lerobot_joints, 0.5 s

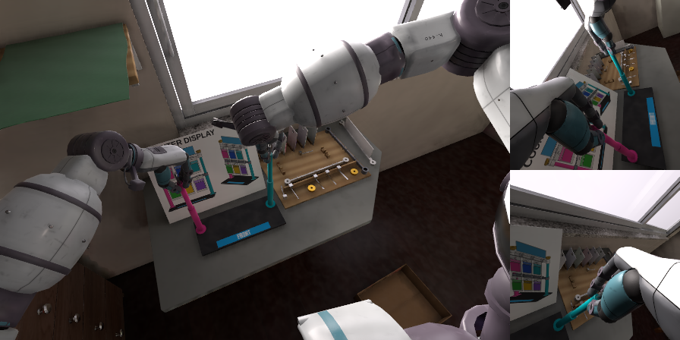R joints 142 3 -109 101 84 -95 133, 655 156 291, -1 0 -100, 77 -63 0, 6, tips 20 44 154, 31 71 155, 5 69 154. L joints 105 87 -72 113 108 -62 -27, 606 427 290, 0 0 -100, -65 76 -1, 4, tips 25 -43 153, 30 -67 154, 5 -68 154. Torso joints 429. Base. Camera 132 279 865, 63 -9 -77, -21 -98 -5
{"right_j1.pos": 141.6, "right_j2.pos": 3.5, "right_j3.pos": -108.5, "right_j4.pos": 101.0, "right_j5.pos": 83.7, "right_j6.pos": -95.0, "right_j7.pos": 132.9, "right_grip.pos": 5, "right_thumb_x.pos": 19.6, "right_thumb_y.pos": 44.1, "right_thumb_z.pos": 153.5, "right_index_x.pos": 30.8, "right_index_y.pos": 71.1, "right_index_z.pos": 155.3, "right_middle_x.pos": 5.2, "right_middle_y.pos": 69.4, "right_middle_z.pos": 154.0, "left_j1.pos": 105.3, "left_j2.pos": 87.0, "left_j3.pos": -71.6, "left_j4.pos": 112.8, "left_j5.pos": 107.6, "left_j6.pos": -61.6, "left_j7.pos": -26.9, "left_grip.pos": 4, "left_thumb_x.pos": 24.5, "left_thumb_y.pos": -42.9, "left_thumb_z.pos": 152.8, "left_index_x.pos": 30.5, "left_index_y.pos": -67.0, "left_index_z.pos": 154.3, "left_middle_x.pos": 5.5, "left_middle_y.pos": -68.2, "left_middle_z.pos": 154.3, "t1.pos": 429.0, "forward.pos": 0.0, "left.pos": 0.0, "turn_left.pos": 0.0}

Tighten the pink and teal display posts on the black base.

{"right_j1.pos": 142.0, "right_j2.pos": 8.5, "right_j3.pos": -108.7, "right_j4.pos": 107.7, "right_j5.pos": 74.8, "right_j6.pos": -84.7, "right_j7.pos": 116.2, "right_grip.pos": 14, "right_thumb_x.pos": 20.1, "right_thumb_y.pos": 37.8, "right_thumb_z.pos": 153.5, "right_index_x.pos": 30.5, "right_index_y.pos": 77.4, "right_index_z.pos": 154.9, "right_middle_x.pos": 5.2, "right_middle_y.pos": 76.9, "right_middle_z.pos": 153.9, "left_j1.pos": 105.0, "left_j2.pos": 89.1, "left_j3.pos": -71.4, "left_j4.pos": 119.2, "left_j5.pos": 90.5, "left_j6.pos": -58.3, "left_j7.pos": 3.9, "left_grip.pos": 12, "left_thumb_x.pos": 22.5, "left_thumb_y.pos": -36.4, "left_thumb_z.pos": 153.0, "left_index_x.pos": 30.3, "left_index_y.pos": -74.2, "left_index_z.pos": 154.1, "left_middle_x.pos": 5.4, "left_middle_y.pos": -75.1, "left_middle_z.pos": 154.2, "t1.pos": 429.1, "forward.pos": -0.2, "left.pos": 0.0, "turn_left.pos": 0.0}
